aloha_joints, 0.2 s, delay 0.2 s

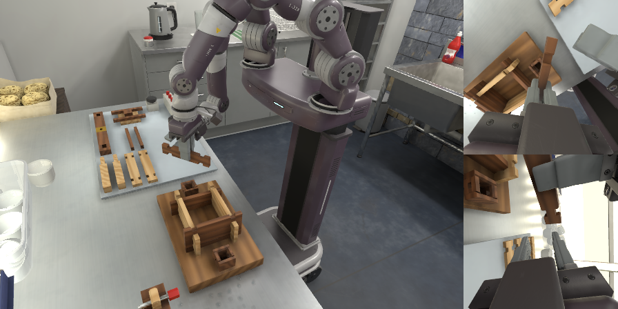R joints -20 23 78 84 0 -78 -89, 468 -43 157, 90 32 -31, 29 9 95, 42. L joints -18 35 21 91 0 33 -36, 461 59 176, 0 0 -100, -81 -59 0, 11. Torso joints 793. Base. Camera 714 712 673, -43 -69 -58, -86 50 4
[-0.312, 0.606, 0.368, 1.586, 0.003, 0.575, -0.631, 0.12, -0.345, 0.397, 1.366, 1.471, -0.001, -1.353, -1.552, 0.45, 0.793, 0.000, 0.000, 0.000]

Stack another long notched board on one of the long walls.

[-0.253, 0.597, 0.387, 1.606, -0.007, 0.541, -0.389, 0.00, -0.227, 0.334, 1.132, 1.573, 0.007, -0.742, -1.529, 0.45, 0.793, 0.000, 0.000, 0.000]
